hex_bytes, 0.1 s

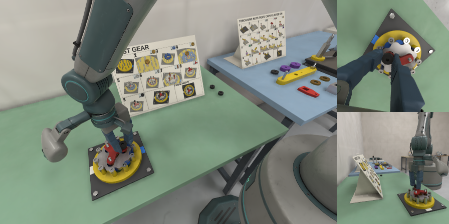R -177 418 279, 0 100 -1, -70 0 -72, 26. Camera 499, -2 69 72, 100 4 0

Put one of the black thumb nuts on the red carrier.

7DB7F88018057F8AD4CEF
